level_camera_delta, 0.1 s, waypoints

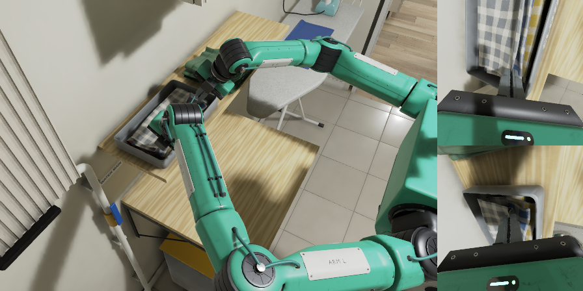R -68 749 816, -52 84 14, 74 53 -42, 3. L -163 748 631, -38 84 37, 74 52 -42, 3. Base. Camera 1110, -1 77 64, 100 1 0

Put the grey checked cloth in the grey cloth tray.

R500499500500500500497 L501499499500500500502 B500500500
